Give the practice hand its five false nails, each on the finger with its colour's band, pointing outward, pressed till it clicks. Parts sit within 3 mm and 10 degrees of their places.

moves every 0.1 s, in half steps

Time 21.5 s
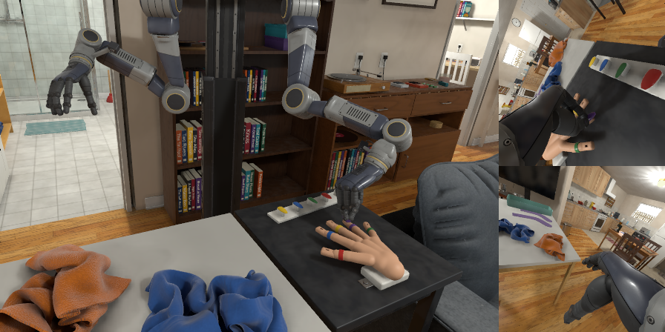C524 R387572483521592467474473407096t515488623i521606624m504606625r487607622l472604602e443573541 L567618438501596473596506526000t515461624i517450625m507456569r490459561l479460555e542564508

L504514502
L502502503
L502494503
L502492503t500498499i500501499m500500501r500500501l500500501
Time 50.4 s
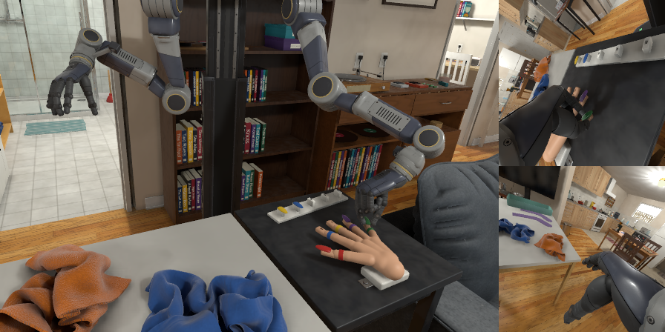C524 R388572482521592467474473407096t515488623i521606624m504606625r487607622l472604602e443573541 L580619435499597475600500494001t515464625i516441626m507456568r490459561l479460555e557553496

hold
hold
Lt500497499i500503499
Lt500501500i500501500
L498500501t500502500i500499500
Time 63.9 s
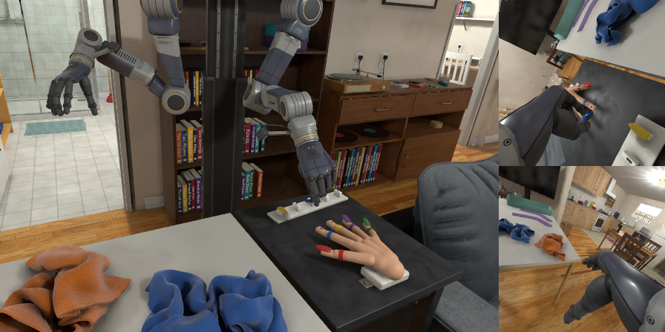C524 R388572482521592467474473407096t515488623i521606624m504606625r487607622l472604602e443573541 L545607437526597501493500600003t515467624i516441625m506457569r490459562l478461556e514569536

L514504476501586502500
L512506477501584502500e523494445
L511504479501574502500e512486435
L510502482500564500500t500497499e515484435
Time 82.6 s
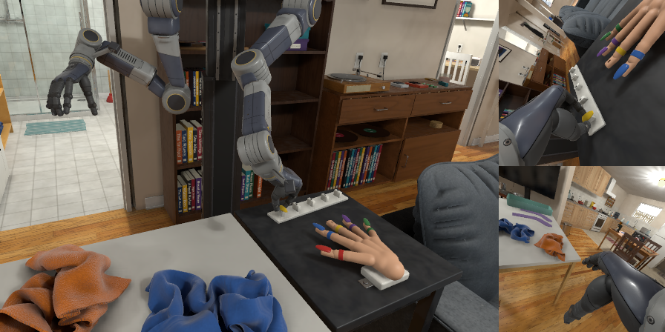C524 R388572482521592467474473407096t515488623i521606624m504606625r487607622l472604602e443573541 L527620451491597524416505446004t515468624i516441626m506456570r490459562l479460556e503541496

L502486503
L502488503
hold
hold
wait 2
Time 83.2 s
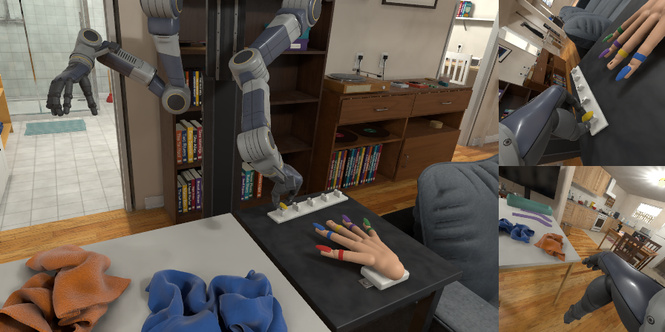C524 R388572482521592467474473407096t515488623i521606624m504606625r487607622l472604602e443573541 L527618451491597524416505446004t515468624i516441626m506456569r490459561l479460556e501541496

L501494502499506498500
L503488501499516498500
L504482500500532500500e469504530
L508478498498550501500e460512550
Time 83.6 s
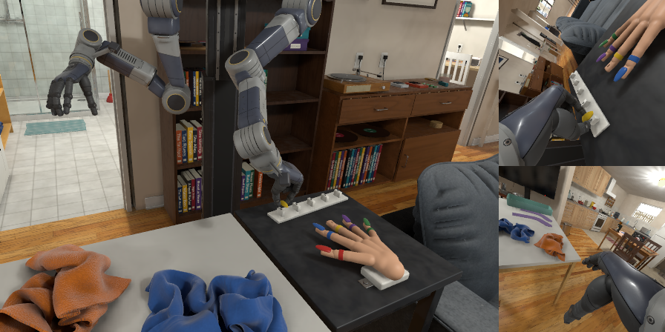C524 R388572482521592467474473407096t515488623i521606624m504606625r487607622l472604602e443573541 L527616450494597525409505458004t515468624i516441626m506456569r490459561l479460556e497541500

L513476495498570501500e458526574
L521474492500584500500e468538587
L526478489500592500500t502495499i500504499m500500499l500500499e482546595
L531482486500596500500e497550597
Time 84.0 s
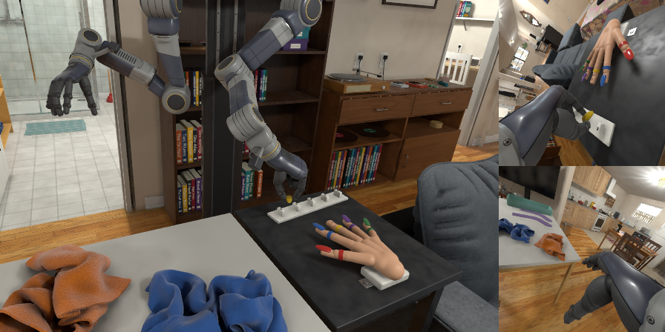C524 R388572482521592467474473407096t515488623i521606624m504606625r487607622l472604602e443573541 L532611448508597523402504517004t515468624i516441626m506456569r490459561l479460555e491549518

L534486487500598500500e513552592
L535488489500598500500e529552585
L535490489497596499500e543550572
L537490488497592499500e559550556
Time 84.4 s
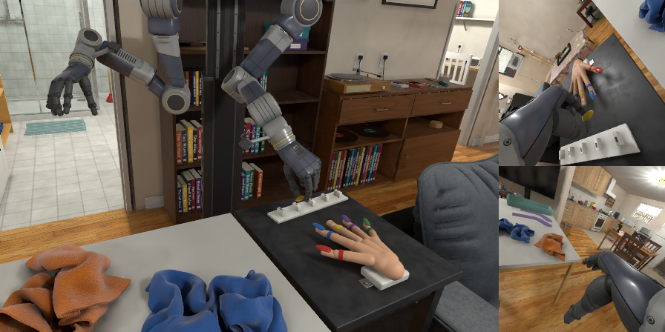C524 R388572482521592467474473407096t515488623i521606624m504606625r487607622l472604602e443573541 L539609444522597511439504579004t516467625i516440626m506456568r490459561l478460555e496560537

L537492488497588499500e579552539
L535494489498584501500e597550526
L533498490500580500500t499496498
L530502492501578502500
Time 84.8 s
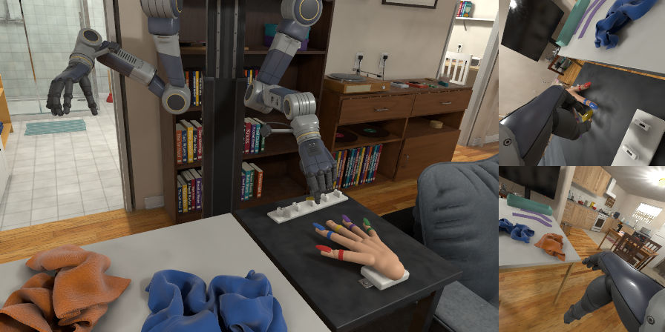C524 R388572482521592467474473407096t515488623i521606624m504606625r487607622l472604602e443573541 L547607440525597495498506600004t516467624i516440626m506456568r490459561l478460555e516571543

L529504494502576503500
L527506495502576503500
L526506494501578502500e499486417
L524502490498576501500e500480402
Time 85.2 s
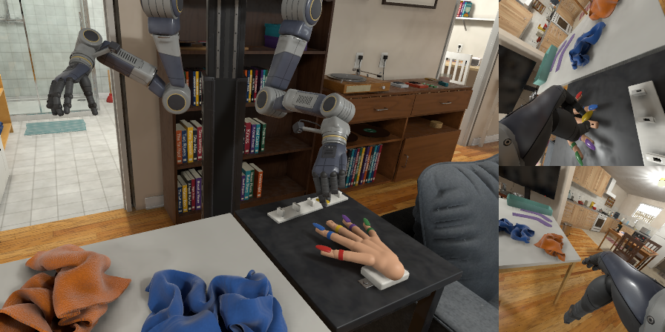C524 R388572482521592467474473407096t515488623i521606624m504606625r487607622l472604602e443573541 L553608438517597484553504585004t515468624i516441626m506456568r490459561l478460555e522571531

L522502489498570501500e516476405
L519504493498556501500e524478423
L517502497498542501500
L512502500500528500500
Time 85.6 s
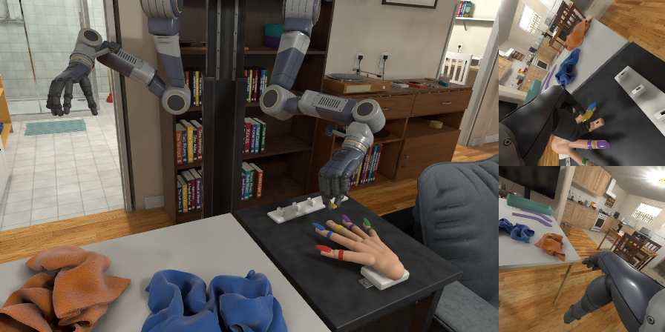C524 R388572482521592467474473407096t515488623i521606624m504606625r487607622l472604602e443573541 L556609436509597477582506557004t515468624i516441626m506456568r490459561l478460555e526567515

L507504500500516500500
hold
L501500502500502500500
hold
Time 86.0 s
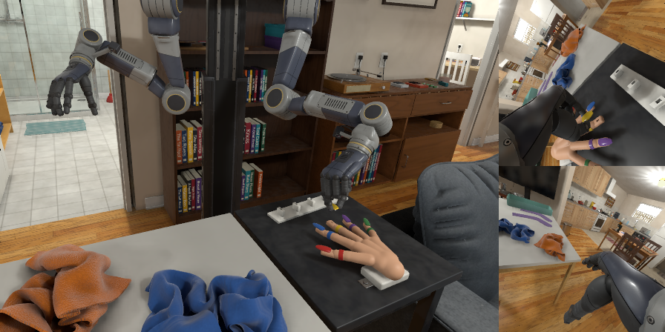C524 R388572482521592467474473407096t515488623i521606624m504606625r487607622l472604602e443573541 L557609435506597476588506548004t515468624i516441626m506456568r490459561l478460555e528566512

L501500502
hold
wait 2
L499508503498502501500
L499518503498504504500
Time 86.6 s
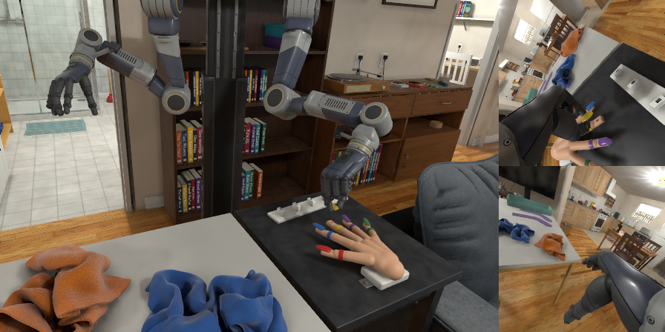C524 R388572482521592467474473407096t515488623i521606624m504606625r487607622l472604602e443573541 L557610435506597476588506547004t515468624i516441626m506456568r490459561l478460555e529566512

L502526503498506504500
L504526502498506504500
L501522502498504504500
L500518500
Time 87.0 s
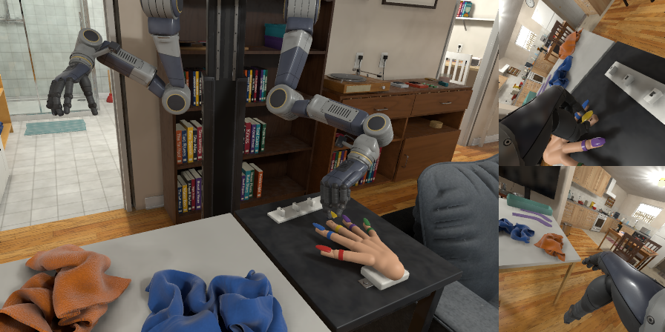C524 R388572482521592467474473407096t515488623i521606624m504606625r487607622l472604602e443573541 L557616435501597475590510543004t515468624i516441626m506456568r490459561l478460555e530566511

L501512502
L499508503
L499506503
L501504502
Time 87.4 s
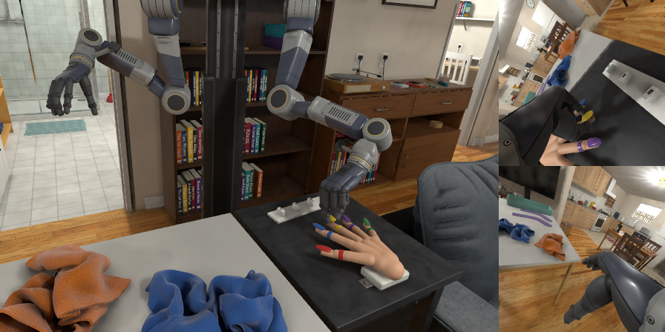C524 R388572482521592467474473407096t515488623i521606624m504606625r487607622l472604602e443573541 L557618435501597474590510543004t515468624i516441626m506456568r490459561l478460555e531566512

L501504502
L501504502
L499504503
hold
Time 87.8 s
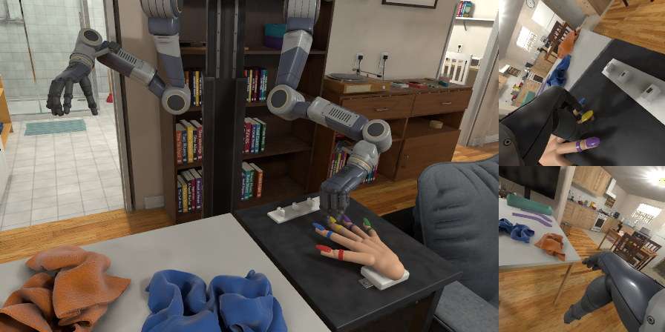C524 R388572482521592467474473407096t515488623i521606624m504606625r487607622l472604602e443573541 L557619435501597474590510543004t515467624i516440626m506456568r490459561l478460555e531566512

L501502502
hold
hold
hold
Lt500498500i500503499
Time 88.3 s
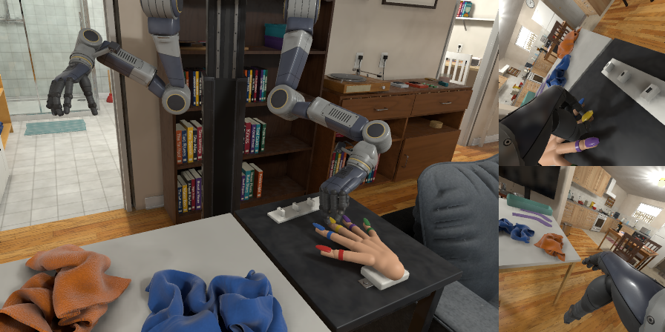C524 R388572482521592467474473407096t515488623i521606624m504606625r487607622l472604602e443573541 L557619435501597474590510543004t515467624i516440626m506456568r490459561l478460555e531566512

L499500503t500499500i500501500
Lt500501500i500498500
L501502502t500503500i500497500
hold
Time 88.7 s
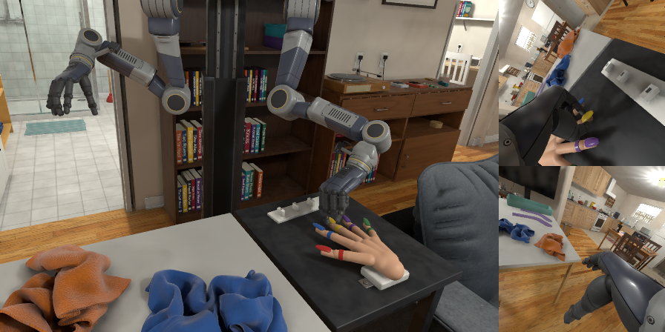C524 R388572482521592467474473407096t515488623i521606624m504606625r487607622l472604602e443573541 L557620436501597474590510543006t515469624i515439626m506456568r490459561l478460555e531566512

hold
Lt500498500
Lt500498500i499497500m500500502r500500502l500500502
Lt500499500i499498499l500501503
Lt500501500m500500502r500501503
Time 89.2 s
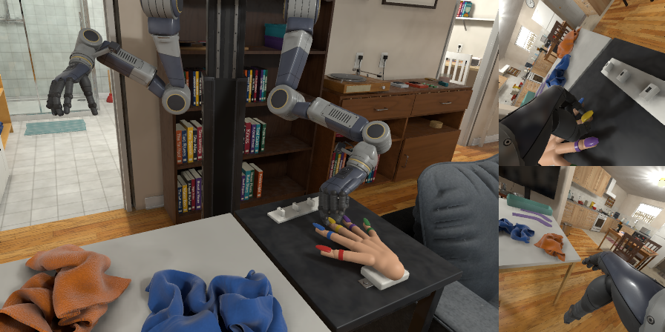C524 R388572482521592467474473407096t515488623i521606624m504606625r487607622l472604602e443573541 L557620436501597474590510543008t515469624i515436626m506456570r490459563l478460556e531566512

Lm500500502r500500502l501501502
Lm500500502r500500502
L498494501501500497500m500500502r500500502l500500502
L498488501501498495500i500501500m500500502
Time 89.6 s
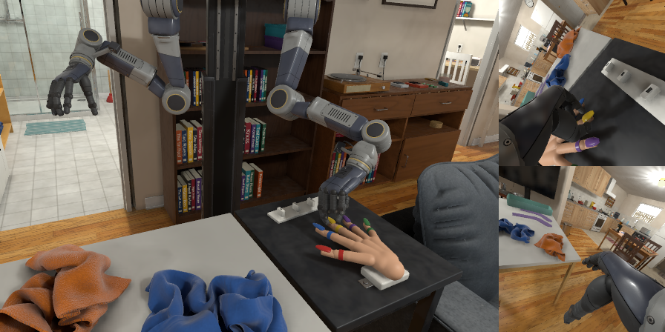C524 R388572482521592467474473407096t515488623i521606624m504606625r487607622l472604602e443573541 L557619435503597475590509543009t515470624i515435625m507456572r490460566l479461559e531566512

L499484503501498495500t500496500i500504500m500500502l500500501
L499484503501498495500
L499488503501500495500i500504500
L501494502501500497500t500497500i500504500
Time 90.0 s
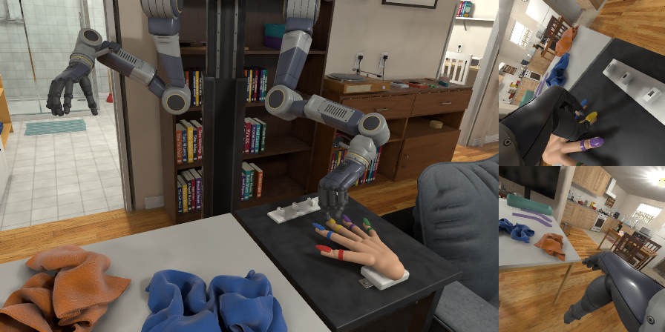C524 R388572482521592467474473407096t515488623i521606624m504606625r487607622l472604602e443573541 L557616436507597476590505544003t515466624i516440625m507456574r490460566l479461560e530566513

L501498502t500497500i500505500
Lt500497500i501505500
L501502502t500497500i501505500
L501504502t500497500i501505500
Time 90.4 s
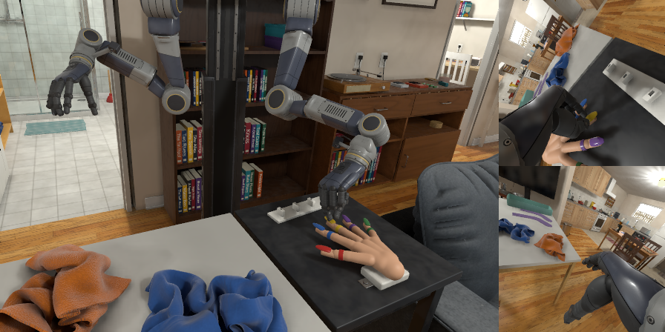C524 R388572482521592467474473407096t515488623i521606624m504606625r487607622l472604602e443573541 L557617436507597476589505545000t515463624i517446626m507456574r490460566l479461560e530566513

L499508503t500497501i500504500
L499512503t500496500
L501516502t500495500
L501522502t501495498i501505498r500500499l500500499
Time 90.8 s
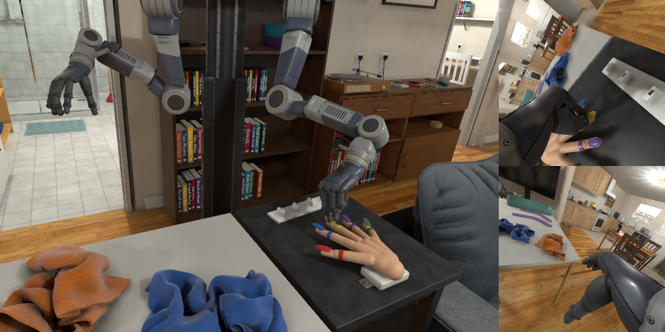C524 R388572483521592467474473407096t515488623i521606624m504606625r487607622l472604602e443573541 L557618435507597475589505545000t515460625i516448626m507456574r490460566l479461560e530566513

L501528502t501494498i501506498m500500497r500500497l500500498
L501534502l501500497
L502536503m500500497r500500497
L502538503m500500497l500499498
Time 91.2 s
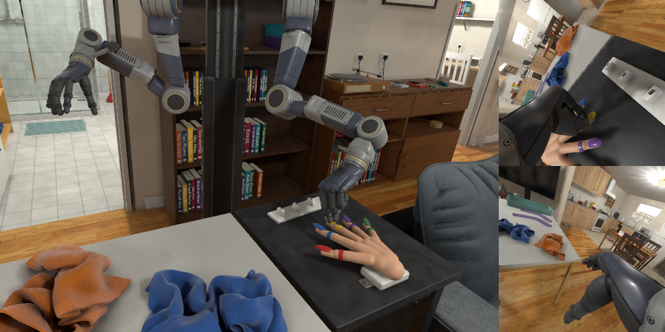C524 R388572483521592467474473407096t515488623i521606624m504606625r487607622l472604602e443573541 L557618435507596474589506545000t514461625i517449625m507456571r490460563l479461557e530566513

L502532503e498498497
L502520503r499499498l500499499
L502508503
L502496503
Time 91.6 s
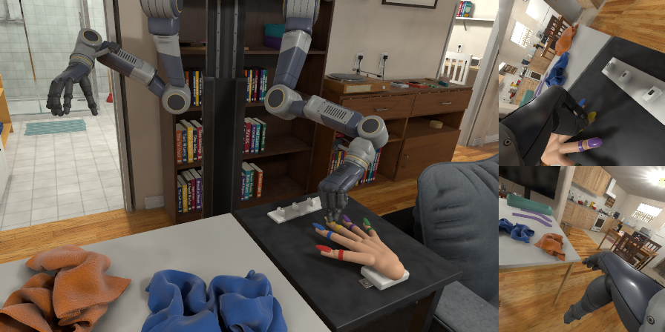C524 R388572482521592467474473407096t515488623i521606624m504606625r487607622l472604602e443573541 L557618435507597476589505545000t514461625i517449626m507456569r490459561l479460555e529566513

L502492503t501496499i501504499
L502492503t501502500i500498500m500500502r500500502l500500501
Lt501508500i499490500m500500505r500499503l501501503
L499498503t500509500i498485501r500499503
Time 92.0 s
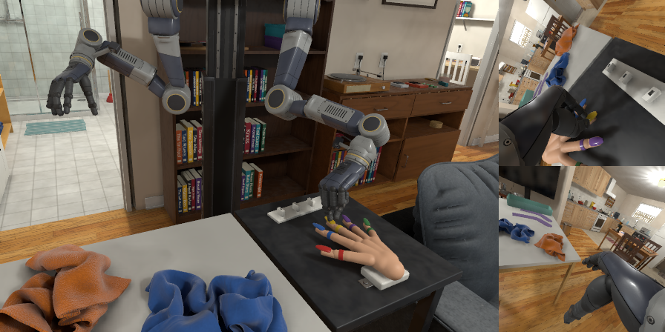C524 R388572482521592467474473407096t515488623i521606624m504606625r487607622l472604602e443573541 L557617436507597476589505545000t515463625i517447626m507456571r490459562l479460557e529566513

L498502501i499490499r500500502l500501503
L500508500
L501510502r500501501l500500501
L501510502t500501500r500501501
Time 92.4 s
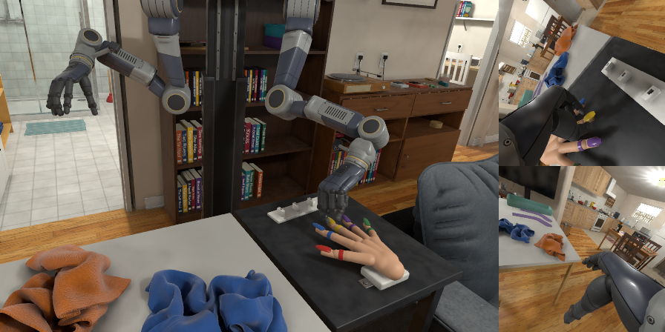C524 R388572482521592467474473407096t515488623i521606624m504606625r487607622l472604602e443573541 L557619435507597476589505545008t515470625i516437625m507456574r490459565l478461559e530566513

L499510503t500494500i500504500r500501501
L499506503t500494500
Lt500494500i500504500
Lt500497499i500502500
Lt501495498i501504499m500500498r500499498l500500498
Lm500500497r500500497l501500497
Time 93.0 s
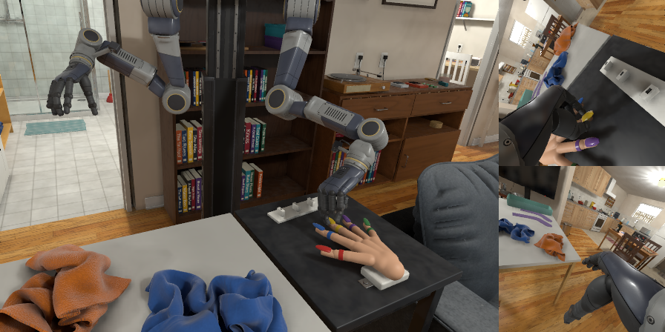C524 R388572482521592467474473407096t515488623i521606624m504606625r487607622l472604602e443573541 L557620436507597476589505545004t515467625i516439626m507456573r490459564l478461558e530566513

Lm500500497r500500497
L501496502m500500497r500499497l501499498
L501494502
L501494502
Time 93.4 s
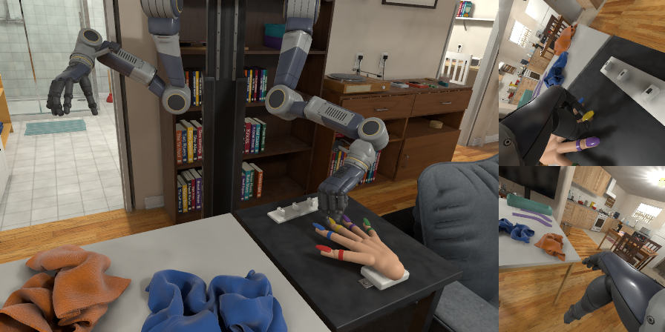C524 R388572482521592467474473407096t515488623i521606624m504606625r487607622l472604602e443573541 L557619436507597476589505545003t515466624i516440626m507456569r490459561l479460556e530566513

L499494503
hold
Lt500496499i500503499m500500499l500500499
hold
Lt501496499
L501492502500498500500t500498500i500501500
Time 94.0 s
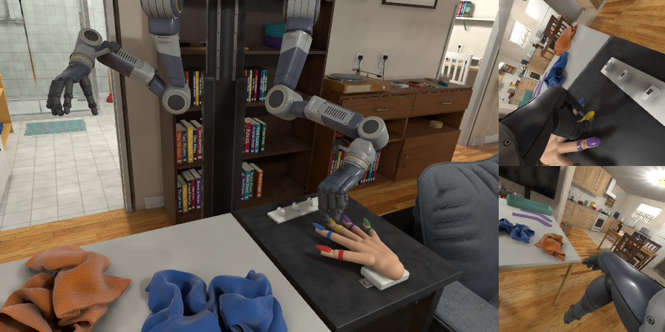C524 R388572482521592467474473407096t515488623i521606624m504606625r487607622l472604602e443573541 L557619436507597476589505545001t515465624i516441625m507456568r490459561l479460555e530566513

L499482503498494501500t500501500i501500500
L497464506497486502500t500503500i500497500m500500501l500500501
L492446514496474505500t500512500i499488500m500500502r500500502l500500502
L484434528494462506500t500519500i499480500m500501504r500501503e470520564
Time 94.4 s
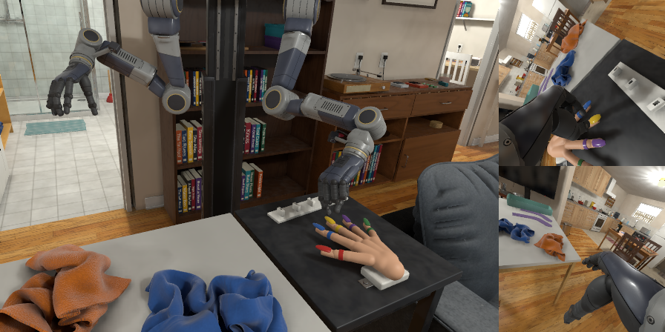C524 R388572482521592467474473407096t515488623i521606624m504606625r487607622l472604602e443573541 L556611437508597475584507554006t515468624i516438625m507456569r490459561l478460556e527568518

L474430543491454505500t500522500i499478500r500501503l500500502e483530605
L471432552490454503500m499500503r500500502l500500502e530536645
L470442555492462502500i500493500r500500502e587526658
L468450556492470502500t500503500e621506645
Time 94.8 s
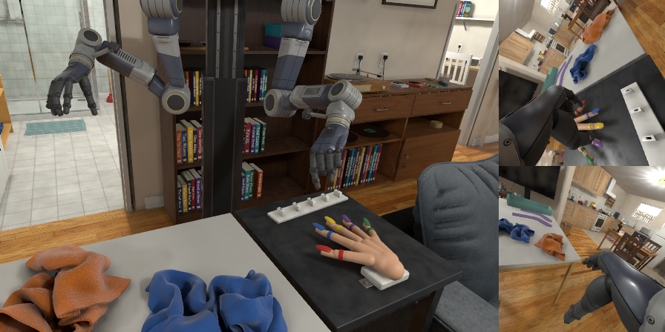C524 R388572482521592467474473407096t515488623i521606624m504606625r487607622l472604602e443573541 L550597447514595473562513578038t515489624i515416625m506457573r490459565l478460558e534574546

L462458562493476504500m500500501l501501501e626484626
L455464569495478503500e608468608
L456472568497484502500
L464478556497490502500
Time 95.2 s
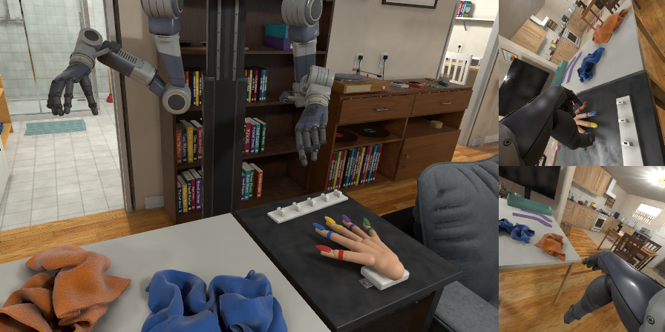C524 R388572482521592467474473407096t515488623i521606624m504606625r487607622l472604602e443573541 L542588461518594471549517586039t515491624i515416625m506457574r490460566l479461559e557569570

L473486541
L484492528501498502500
L493496516
hold
